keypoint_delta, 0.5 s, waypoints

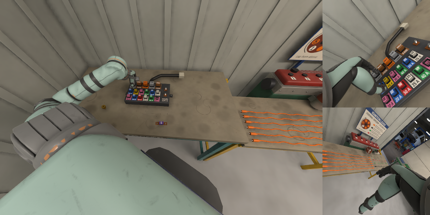R 588 200 -57, 0 100 0, 87 0 50, 81, tips 13 -10 103, 18 89 104, 3 90 105. L -166 446 472, 0 100 0, -8 0 -100, 21, tips 13 -16 104, 13 -62 106, 5 -36 63. Base. Camera 599, -1 83 56, 100 2 0

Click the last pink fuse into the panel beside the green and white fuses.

R501501500 L428524475511500500490500499t500500500i500500500m500500500 B500500500
